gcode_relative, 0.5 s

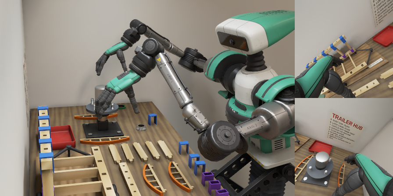R 507 -401 1081, 5 22 -97, 97 -23 0, 96, tips 15 -12 123, 21 106 124, 4 106 125, -13 107 122, -28 104 102. L 583 110 1094, 0 0 -100, -100 0 0, 96, tips 15 12 123, 21 -106 124, 4 -106 125, -13 -107 122, -28 -104 102. Base. Camera 819 1328 1541, -25 -92 -31, -97 25 2

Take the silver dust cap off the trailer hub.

T1 G91 G1 X36.9 Y49.2 Z13.8 A-4.9 B2.0 C6.2 S96.0
